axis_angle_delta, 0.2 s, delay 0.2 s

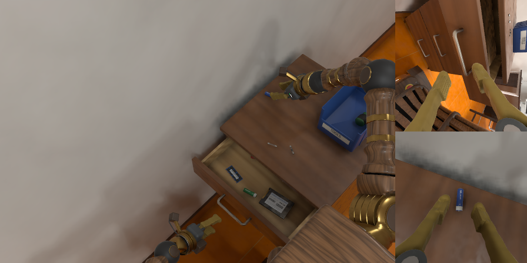R 542 -534 169, 65 6 -76, 10 -100 0, 38. L 389 -43 90, 0 -83 -56, 0 -56 83, 38. Camera 36 233 1403, 41 -31 -85, -70 -71 -7

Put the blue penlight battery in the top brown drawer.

right position: 0.3 0.1 -0.5; rotation: 0.28 0.35 -0.90 0.4
left position: 0.0 0.0 0.0
